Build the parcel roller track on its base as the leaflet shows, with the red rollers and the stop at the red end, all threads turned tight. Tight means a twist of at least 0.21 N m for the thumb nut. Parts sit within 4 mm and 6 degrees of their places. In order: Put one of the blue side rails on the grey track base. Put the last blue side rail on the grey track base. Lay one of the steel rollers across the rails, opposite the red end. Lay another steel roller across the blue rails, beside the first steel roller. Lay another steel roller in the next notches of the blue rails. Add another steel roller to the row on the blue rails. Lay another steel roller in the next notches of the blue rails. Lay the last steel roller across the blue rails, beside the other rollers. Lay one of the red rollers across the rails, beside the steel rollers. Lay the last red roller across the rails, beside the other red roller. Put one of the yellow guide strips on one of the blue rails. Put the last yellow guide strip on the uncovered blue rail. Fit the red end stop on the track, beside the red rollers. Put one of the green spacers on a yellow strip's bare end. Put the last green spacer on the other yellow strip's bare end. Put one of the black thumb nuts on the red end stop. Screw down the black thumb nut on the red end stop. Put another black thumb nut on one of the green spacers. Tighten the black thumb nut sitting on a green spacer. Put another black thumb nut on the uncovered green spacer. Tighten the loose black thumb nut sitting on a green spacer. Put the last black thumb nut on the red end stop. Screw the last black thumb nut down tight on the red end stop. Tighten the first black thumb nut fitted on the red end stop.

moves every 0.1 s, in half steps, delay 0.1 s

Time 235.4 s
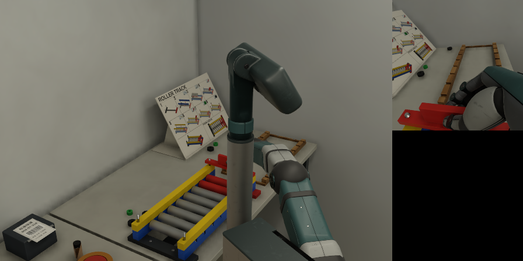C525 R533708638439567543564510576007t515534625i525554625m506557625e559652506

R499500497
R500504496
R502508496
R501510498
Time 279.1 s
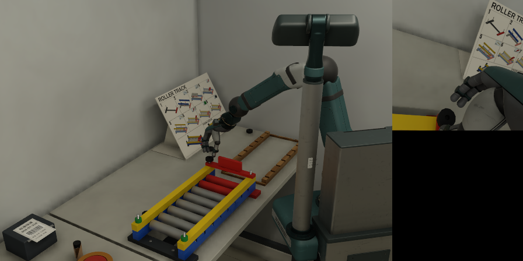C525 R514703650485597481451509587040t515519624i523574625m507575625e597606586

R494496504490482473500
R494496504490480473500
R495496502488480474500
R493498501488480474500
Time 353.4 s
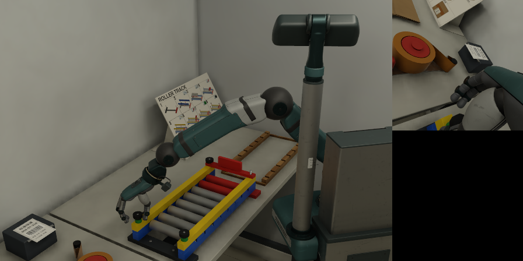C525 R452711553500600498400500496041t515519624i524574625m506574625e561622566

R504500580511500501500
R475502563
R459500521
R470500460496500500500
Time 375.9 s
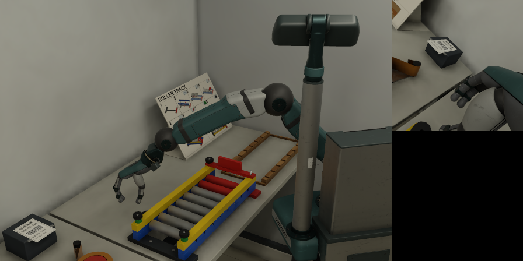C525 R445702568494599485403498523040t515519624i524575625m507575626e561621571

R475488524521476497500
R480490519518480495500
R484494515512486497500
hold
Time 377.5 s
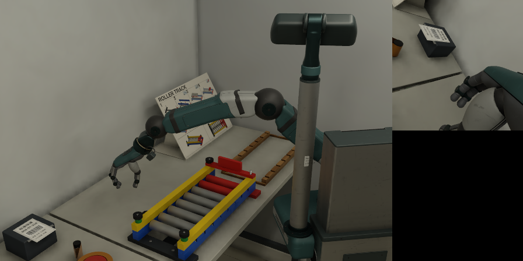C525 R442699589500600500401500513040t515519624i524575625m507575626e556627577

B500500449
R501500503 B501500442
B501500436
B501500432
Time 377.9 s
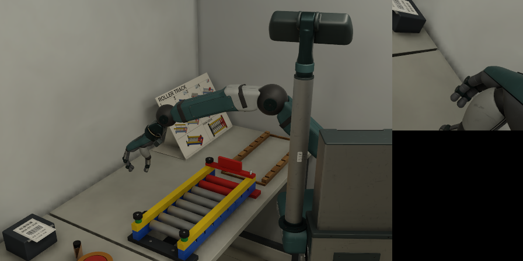C525 R450699617500600500404500529040t515519624i524575625m507575626e560627586

B500500427
B501500425
B501500422
R502500501 B501500419
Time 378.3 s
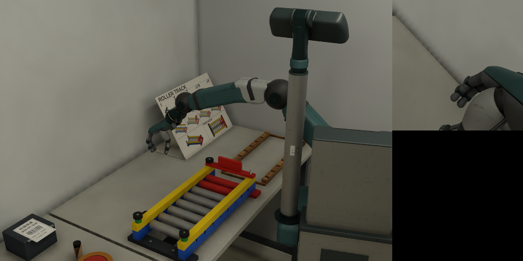C525 R468699653500600500413500549040t515519624i524575625m507575626e569627597

B501500418
B501500418
B501501418
R502498501 B501501420
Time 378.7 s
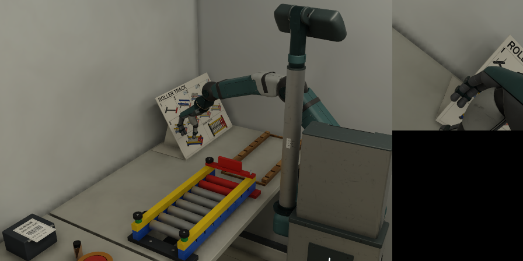C525 R498700687500600500428500570040t515519624i524575625m507575626e581627608

B502501422
B502501425
B501501428
B501501432
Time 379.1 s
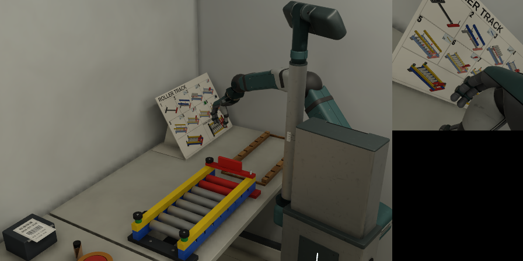C525 R533699712500600500447500585040t515519624i524575625m507575626e595627615

R499500497 B501501438
B501501443
B501501450
B501501457
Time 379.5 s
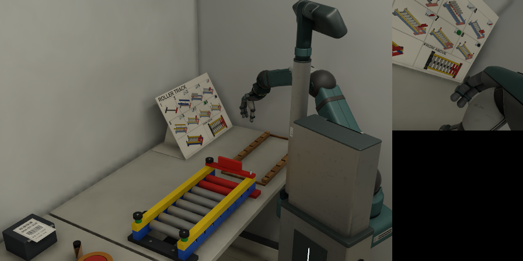C525 R563699725500600500463500593040t515519624i524575625m507575626e607627619

R500500500 B501501463
B501501470
R498498499 B500501478
B500501487
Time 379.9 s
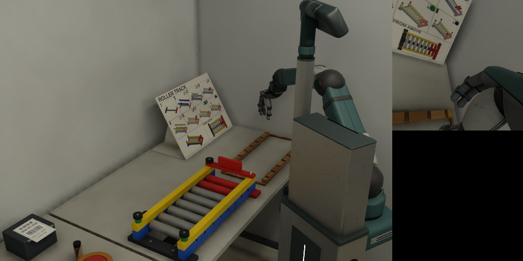C525 R581699730500600500473500596040t515519624i524575625m507575626e615627619

R498500499 B501501496
B502501502
B503501508
B504501515
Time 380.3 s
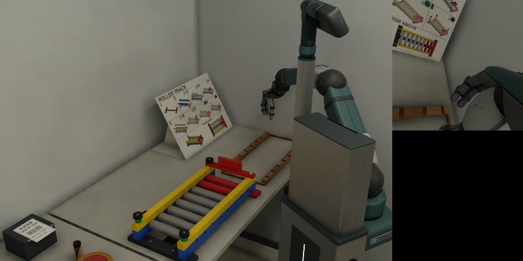C525 R583699730500600500474500597040t515519624i524575625m507575626e616627620

B506501521
R498500499 B508501527
B510501532
B512501537
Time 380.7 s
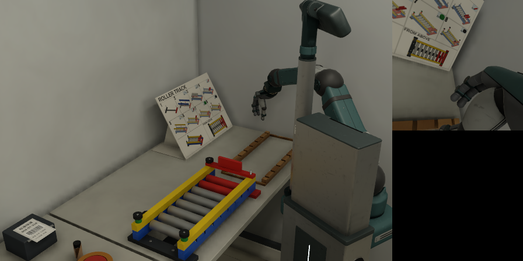C525 R571699728500600500466500594040t515519624i524575625m507575626e614627621

B513502542
R500498500 B514502547
R498498499 B515502552
B517502557
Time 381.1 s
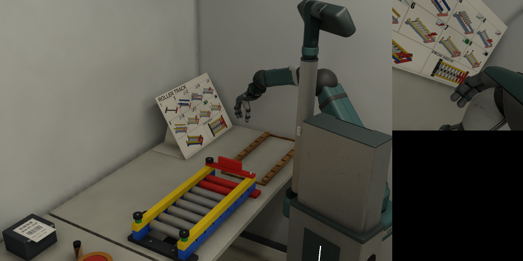C525 R551699722500600500453500588040t515519624i524575625m507575626e610627622

B518502561
B519502563
B520502566
R498500499 B521502571
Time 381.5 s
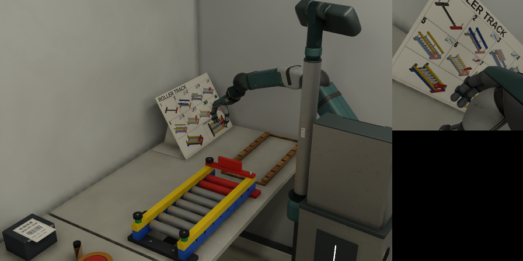C525 R525699709500600500435500576040t515519624i524575625m507575626e603627624

B522502573
B522502575
B522502575
B523503577
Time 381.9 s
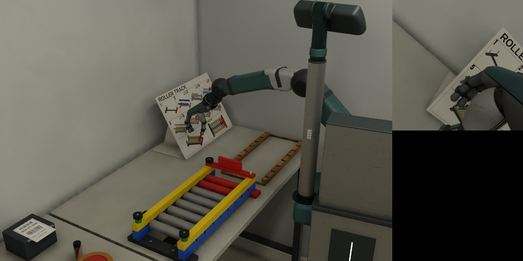C525 R499699688500600500419500558040t515519624i524575625m507575626e595627624

B523503578
R501500498 B523502575
B523502574
B523502575
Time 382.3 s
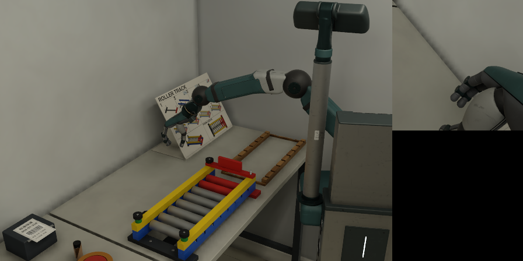C525 R478699659500600500407500536040t515519624i524575625m507575626e588627622

B522502573
B521502571
B520502569
B519502566
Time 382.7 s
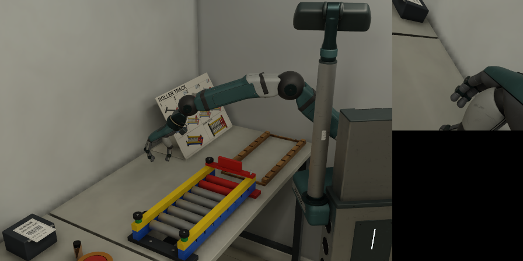C525 R465699628500600500401500512040t515519624i524575625m507575626e581627618

R500500500 B518502562
B517502558
B516502554
B515502549
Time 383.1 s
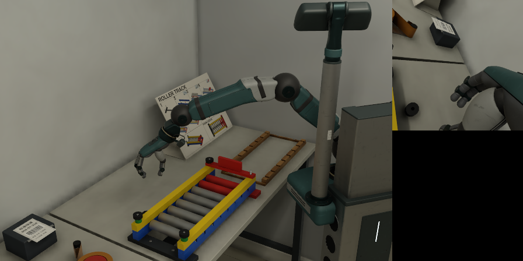C525 R461699600500600500400500492040t515519624i524575625m507575626e576627613

B513502544
B511502538
R500498500 B509502533
B508501527
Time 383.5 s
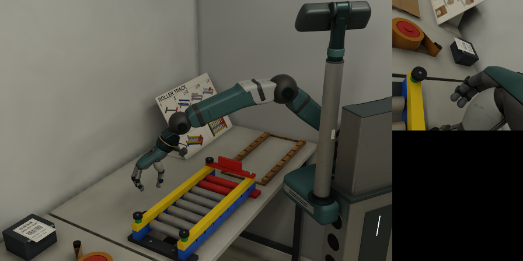C525 R461699581500600500402500478040t515519624i524575625m507575626e573627610

R501500503 B506501522
B504501517
B502501511
R500500500
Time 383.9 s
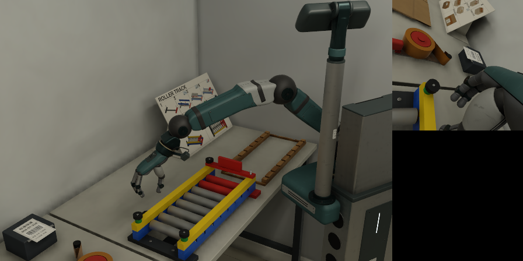C525 R462699573500600500404500473040t515519624i524575625m507575626e572627608

hold
hold
hold
R498496508 B500500500
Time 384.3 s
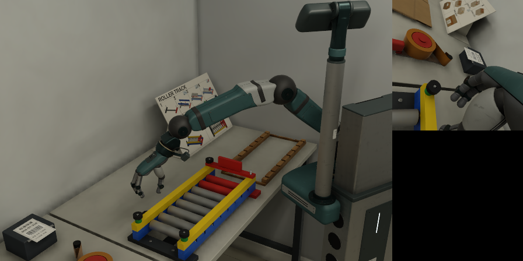C525 R462699573500600500404500472040t515519624i524575625m507575626e572627608

R494498517500502500500
R489522532500506500500
R484550543500508500500
R481564549500508500500
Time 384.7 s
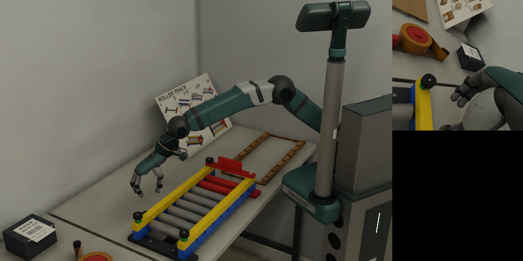C525 R460703578500600500403500475040t515519624i524575625m507575626e571628609

R482570553500510500500
R482570551500510500500
R486564544500508500500
R490552531
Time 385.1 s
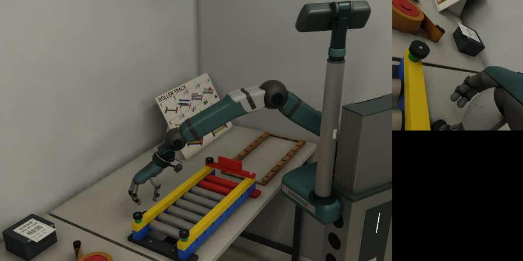C525 R456718589500600500402500482040t515519624i524575625m507575626e566633612

R495540520499502502500
R497522512499502502500
hold
hold
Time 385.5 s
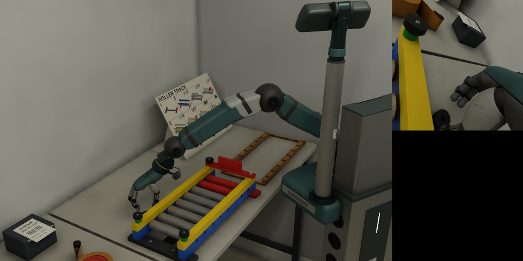C525 R455725592500600500401500484040t515519624i524575625m507575626e563636614

hold
R500518500
R500536500
R500540500
R500532500
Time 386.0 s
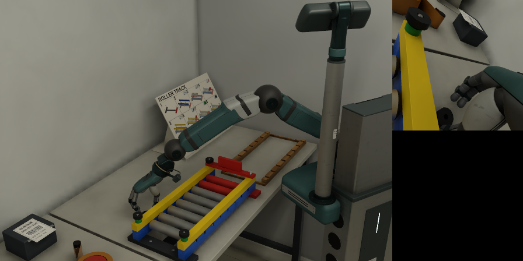C525 R455729592500600500401500484040t515519624i524575625m507575626e561638613

R500516500
R500506500
hold
hold
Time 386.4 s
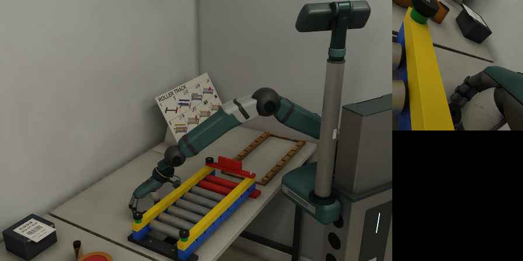C525 R455733592500600500401500484040t515519624i524575625m507575626e560640613

Rt500505500i500496500m500495500
hold
Ri500496500m500495500
Rt500504500i500496500m500494500
Rt500504500i500496500m500495500
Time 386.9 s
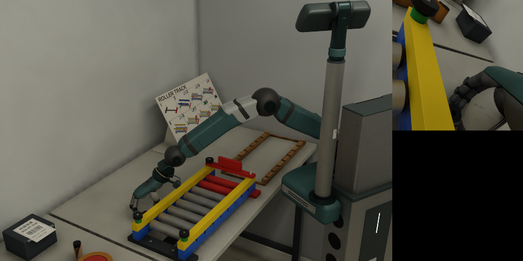C525 R455733592500600500401499484032t515524624i524571625m507570625e560640613

Rt500504500i500496500m500494500
Rt500499500i500496500m500500499
Ri500496500m500500499
Ri500496500
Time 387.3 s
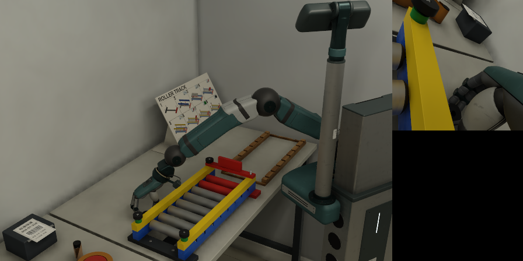C525 R455733592499600500401499484026t515525625i524566625m507566626e560640613

Rt500505499i500500499m500497500
Rt501510498i500499499m500495499
hold
Ri499498500
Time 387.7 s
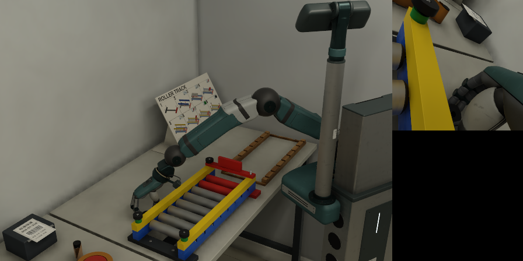C525 R455733592499600500401499484025t515525624i524565625m507566625e560640613

Rt500510498i499497499m499495498
Rt500511498i499495499m499494498
hold
Rm500494498
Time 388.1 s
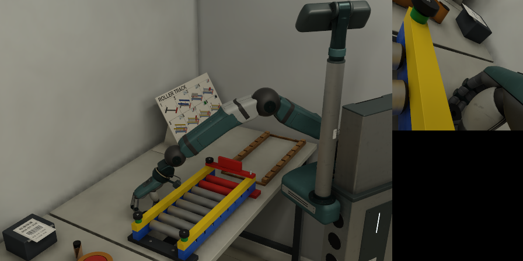C525 R455733592500600500401499484024t516526624i523565625m506566625e560640613

R502496501
R502478501
R502458501
R512436499
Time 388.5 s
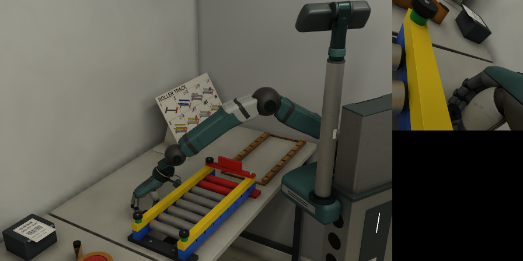C525 R455732592500600500401499484024t516526624i524565625m506566625e561639613

R523422498500498500500
R539416496
R554420494501498498500
R563424492501496498500t500511497
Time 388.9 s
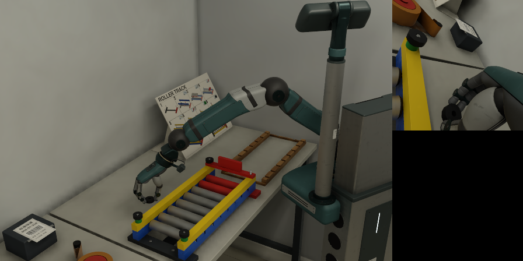C525 R460716592499600500401499483024t516526624i524565625m506566625e569629614

R568428492t500513497m500493498
R568434492500496500500t500515496i499494499m500492497
R563440492
R552452493501498498500i499494498
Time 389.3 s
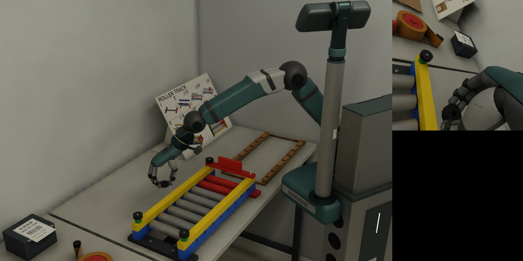C525 R474700590499600500402499480023t515527624i524565625m506566625e583616615

R539464496501498498500
R521482497
hold
hold
